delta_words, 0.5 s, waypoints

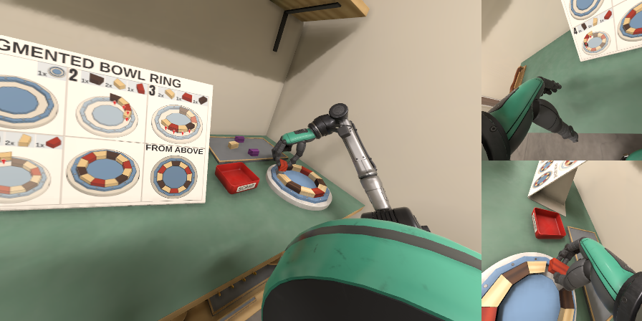R 218 240 491, 0 100 -1, -100 0 9, 21, tips 14 28 124, 24 65 125, 6 65 125, -10 42 56, -22 42 51. L -322 191 -25, 0 100 0, 78 0 -63, 96, tips 15 12 123, 21 -106 124, 4 -106 125, -13 -107 122, -28 -104 102. Base. Head -52 18. Camera 315, 12 48 87, 97 -25 0

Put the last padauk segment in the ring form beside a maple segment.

R right 2 down 29 near 3 tipnear 2 close 15t501512497i499494498m501495498r500500500l501499501 L right 0 B500500500
